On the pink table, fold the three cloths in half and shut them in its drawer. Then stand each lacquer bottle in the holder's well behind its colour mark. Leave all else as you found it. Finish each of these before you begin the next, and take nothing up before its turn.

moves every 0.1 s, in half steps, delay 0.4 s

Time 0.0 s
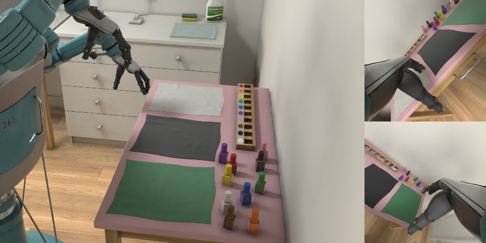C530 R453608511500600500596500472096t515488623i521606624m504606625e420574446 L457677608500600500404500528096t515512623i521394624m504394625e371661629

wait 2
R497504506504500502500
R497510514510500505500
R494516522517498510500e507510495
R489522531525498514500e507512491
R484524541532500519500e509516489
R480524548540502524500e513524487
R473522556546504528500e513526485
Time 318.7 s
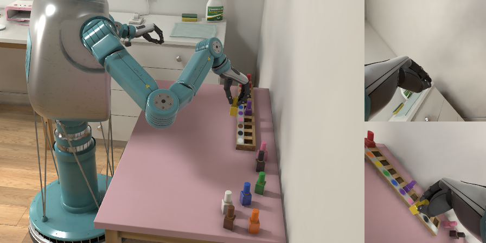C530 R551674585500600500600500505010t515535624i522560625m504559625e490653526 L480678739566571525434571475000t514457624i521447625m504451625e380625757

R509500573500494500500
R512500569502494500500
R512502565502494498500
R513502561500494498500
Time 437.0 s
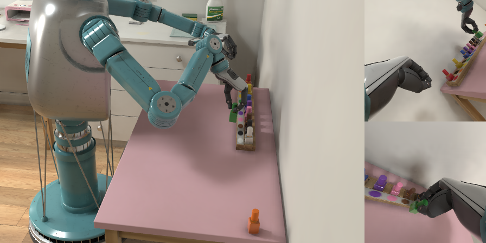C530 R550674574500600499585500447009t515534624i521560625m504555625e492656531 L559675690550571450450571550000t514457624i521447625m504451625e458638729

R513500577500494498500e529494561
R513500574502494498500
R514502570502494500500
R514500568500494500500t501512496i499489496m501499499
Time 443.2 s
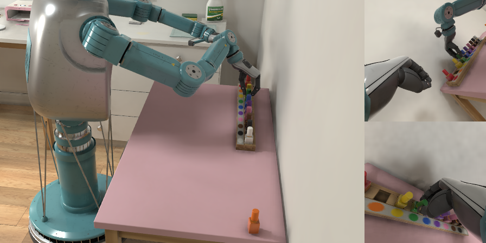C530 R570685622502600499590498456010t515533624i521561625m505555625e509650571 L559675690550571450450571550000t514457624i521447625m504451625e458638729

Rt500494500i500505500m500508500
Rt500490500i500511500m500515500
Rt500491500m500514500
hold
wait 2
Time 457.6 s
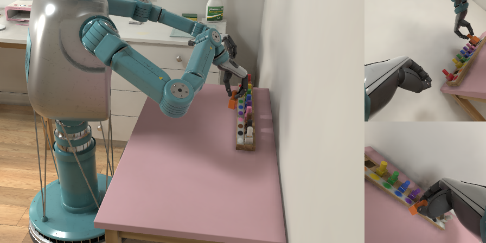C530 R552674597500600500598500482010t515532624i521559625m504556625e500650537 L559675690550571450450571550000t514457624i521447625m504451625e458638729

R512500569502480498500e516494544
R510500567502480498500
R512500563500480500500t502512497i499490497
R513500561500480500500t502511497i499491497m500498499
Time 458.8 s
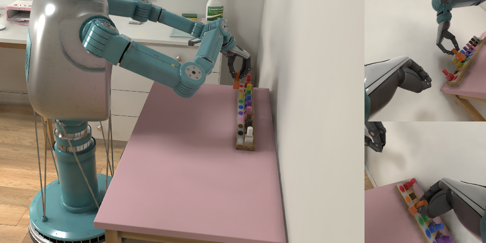C530 R561674639501600499597499525010t515532624i521559625m504555625e509649568 L559675690550571450450571550000t514457624i521447625m504451625e458638729

R531512509493500485500
R520518504495500488500t502513496i499490496
R508522501497500492500t501510497i500491497m500499499
R502516500
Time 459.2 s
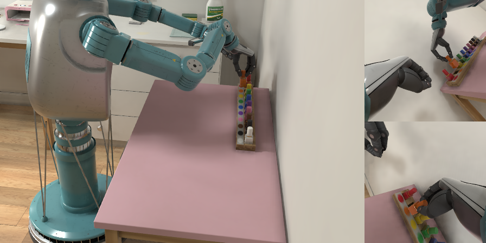C530 R568676646509599495596493529010t515533624i521559625m504555625e510647576 L559675690550571450450571550000t514457624i521447625m504451625e458638729

hold
Rm500498499
hold
R500500500498502500500
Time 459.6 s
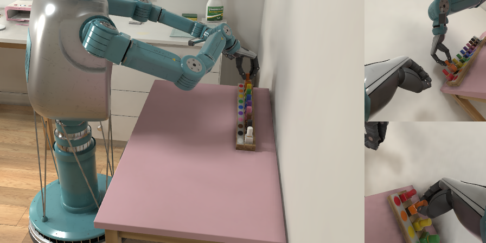C530 R572679647516598491595487529010t515532624i521559625m504556625e509647579 L559675690550571450450571550000t514457624i521447625m504451625e458638729

R498502502498508500500
R495504506498512500500
R496506504498510500500
R498506502
R500506500
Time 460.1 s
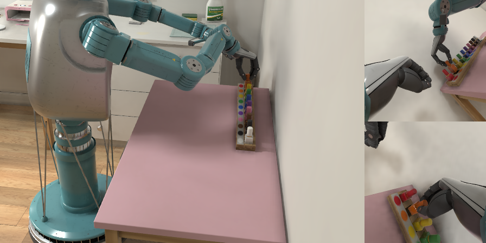C530 R572680647517598490595487528010t515532624i521559625m504556625e509648579 L559675690550571450450571550000t514457624i521447625m504451625e458638729

R500504500
hold
R500502500
hold
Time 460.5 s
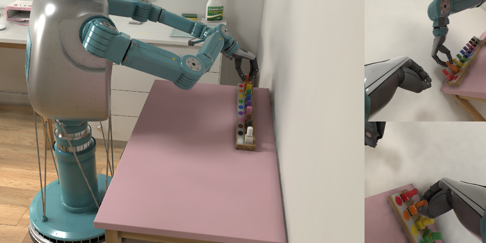C530 R571681648516598488597487523010t515532624i521559625m504556625e509648582 L559675690550571450450571550000t514457624i521447625m504451625e458638729

hold
R498500500
R496500500
hold
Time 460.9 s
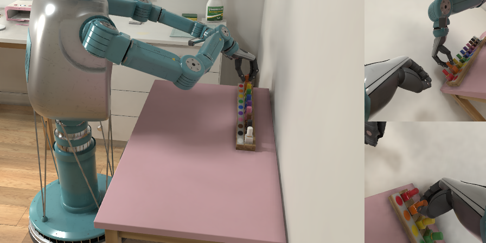C530 R571682647516598488596487523010t515532624i521559625m504556625e509648582 L559675690550571450450571550000t514457624i521447625m504451625e458638729

R498504500
R500506500
R500508500e502496496
R500506500
hold
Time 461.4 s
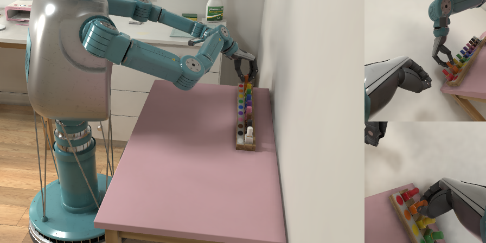C530 R571682648516598488596487523010t515532624i521559625m504556625e509648581 L559675690550571450450571550000t514457624i521447625m504451625e458638729

hold
R504502496504500504500
R507504495507500511500
R509504493511500513500
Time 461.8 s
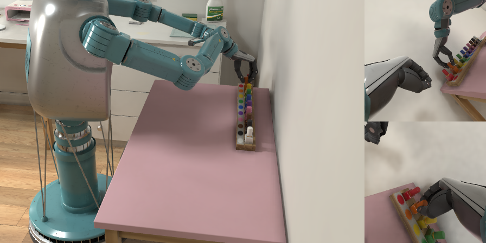C530 R571683648516598488596487523010t515532624i521559625m504556625e509648581 L559675690550571450450571550000t514457624i521447625m504451625e458638729

R509504493511500513500
R509506493511500513500
R509504493511500511500
R505504494507500507500
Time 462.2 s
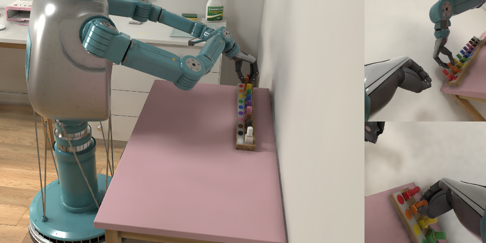C530 R572684647513599491597490523010t515532624i521559625m504556625e509648581 L559675690550571450450571550000t514457624i521447625m504451625e458638729

R502502498
hold
hold
hold
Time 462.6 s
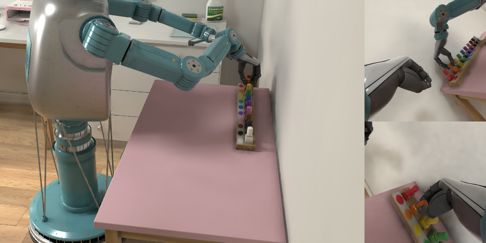C530 R573685646504600499598497522010t515532624i521559625m504556625e509648579 L559675690550571450450571550000t514457624i521447625m504451625e458638729

hold
hold
R498502500
hold
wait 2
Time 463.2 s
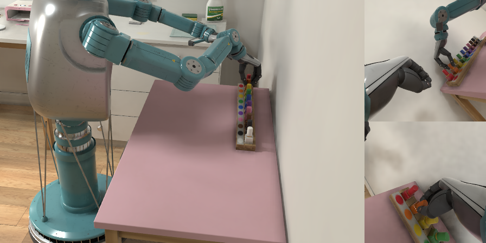C530 R573685646503600500598497522010t515532624i521559625m504556625e509648579 L559675690550571450450571550000t514457624i521447625m504451625e458638729

Rt501505499i500495499m500499500
Rt500499500i500499500m500499500
Ri500501500m500501500
Rt500499500i500502500m500502500
Rt500498500i500502500m500503500
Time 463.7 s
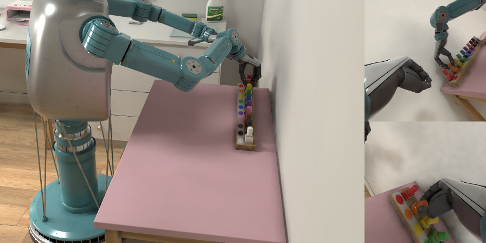C530 R573685646503600500598497522012t515531624i521560625m504556625e509648579 L559675690550571450450571550000t514457624i521447625m504451625e458638729

Rt500497500i500503500m500503500
R500500502t500492500i500508500m500512500
Rt500490500i500512500m500515500
Rt501493500i500509500
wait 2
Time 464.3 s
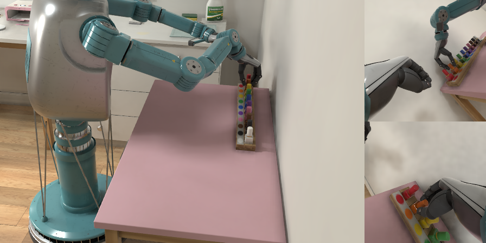C530 R573685646503600500598498522018t515529624i521563625m504559625e509648579 L559675690550571450450571550000t514457624i521447625m504451625e458638729

hold
hold
hold
hold
hold
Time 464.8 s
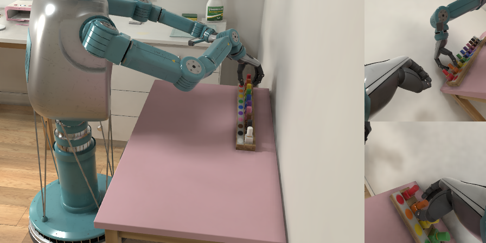C530 R573685646503600500598497522038t515520624i521573625m504573625e509648579 L559675690550571450450571550000t514457624i521447625m504451625e458638729

R500494500
R500484500
R500468500
R500456500
R494450499
R484450503
R480462502
hold
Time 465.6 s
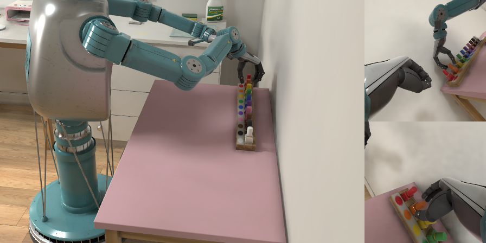C530 R573682646503600500597497522038t515520624i521573625m504574625e510647579 L559675690550571450450571550000t514457624i521447625m504451625e458638729

hold
hold
R489498489500502502500t500495500i500505500m500505500 L496498504t499502501i500497501m500495501
R478496478t500489500i500510500m500510500 L487498507500498500500t498524504i501477504m500480504
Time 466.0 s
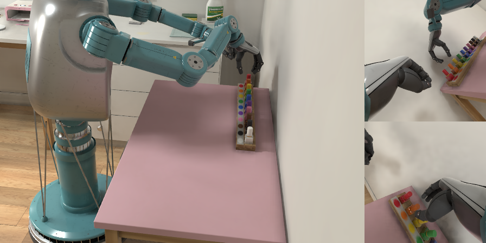C530 R570672646503600500597497522038t515520624i521573625m504574625e511644578 L559675690550571450450571550000t514457624i521447625m504451625e458638729

R471494469498504500500t500485500i500515500m500515500 L483498509500496500500t498545502i501462503m499452503
R467494465498506500500t500483500i500517500m500517500 L479498508500496500500t500550497i500458499m500451499
R463494461500506502500t500482500i500517500m500517500e498508456 L477496510500496500500i499469495
R460494456500506502500t500482499i500516499m500517500 L475496510500494500500t502517496m501485496
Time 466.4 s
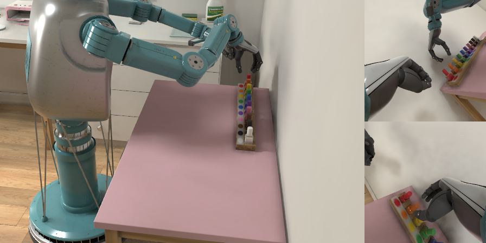C530 R569671645502600500598498522040t515520624i521574625m504575625e511644578 L559675690550571450450571550000t514457624i521447625m504450625e458638729

R456494454500506502500i500511498 L475496510500494500500
R454492452500508502500 L473496512500494500500
R452492450500508502500 L471494513500494500500i500496499
R451492447500508502500m500501500 L471494513500494500500
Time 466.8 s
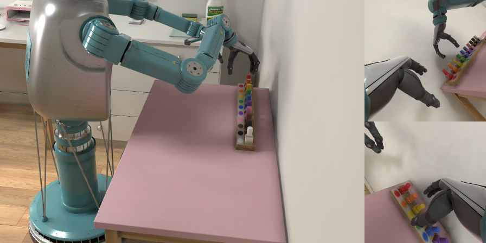C530 R562670638502600500598498518081t515499625i522595626m504595626e510646569 L555675692552571452448571548092t513507624i522402627m504399627e452637736

R451492447500508502500 L471494513500494500500t501500500
R451492447498508502500 L469496511500494500500
R451492447498508502500e488492451 L469496513500494500500
R451492447500508502500e491474441 L471496513500494500500
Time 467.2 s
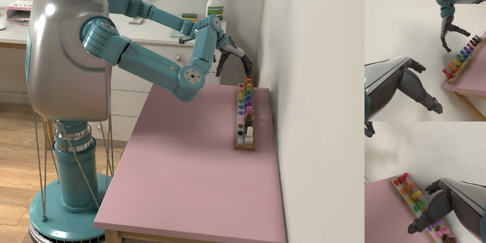C530 R554669629502600500599498513096t515489623i522605624m504606626e508649559 L550674694554571454446571546096t514513623i521398625m504394625e445637742

R453490448500508502500e492462437 L473496512500494500500
R454492450500508502500e491458441 L473496512500494500500
R456492452500508502500e489454443 L473496514500494500500
R458494454500506502500e487454447 L475496512500494500500
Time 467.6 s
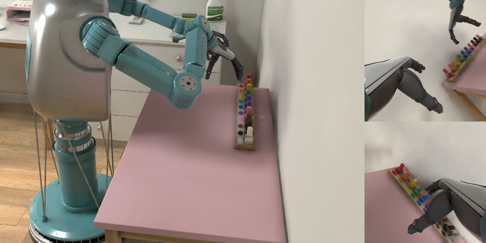C530 R542667616502600500600498507096t515488623i522606624m504606626e505650549 L543673697556571458444571543096t515513623i521394624m504394625e438637747

R462492458500506502500e486458453 L477496508498494500500
R465494463500506502500e485464461 L479498508
R471494467e483476468 L481498508500496500500
R474496474500504502500e486486477 L485498507
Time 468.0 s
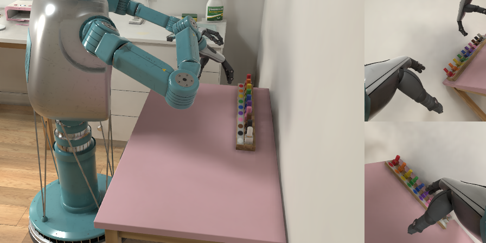C530 R532665606501600500600499501096t515488623i522606624m504606626e503641536 L537672700558571460442570541096t515513623i521394624m504394625e430637751

R485498485 L491498505500498500500
L498500502
hold
R500500500
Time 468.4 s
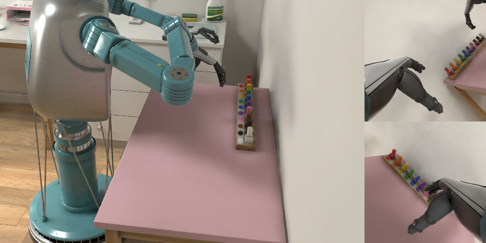C530 R524664597501600500600499498096t515488623i522606624m504606626e500634527 L533671702560571462440571538096t515513623i521394624m504393625e425638753

hold
hold
hold
hold
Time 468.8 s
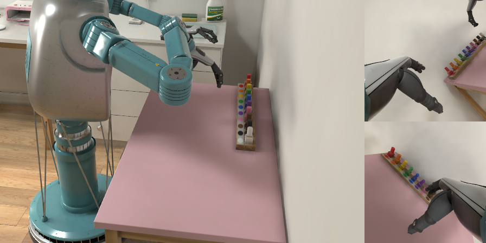C530 R523663595500600500600500496096t515488623i522606624m504606626e499633525 L531671703560571463440571537096t515513623i521394624m504394625e423638754

hold
hold
hold
hold
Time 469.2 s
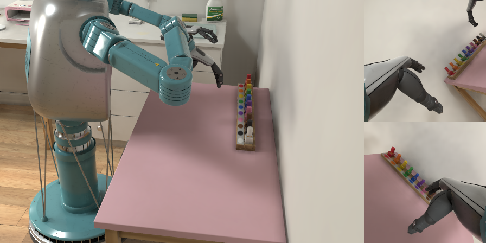C530 R523663595500600500600500496096t515488623i522606624m504606626e499633525 L531671703560571463440571537096t515513623i521394624m504393625e424638754

hold
hold
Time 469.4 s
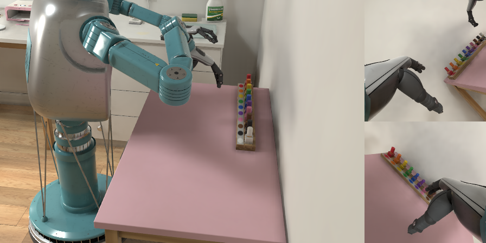C530 R523663595500600500600500496096t515488623i522606624m504606626e499633525 L531671703560571463440571537096t515513623i521394624m504393625e424638754

hold
hold
hold
hold
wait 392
done
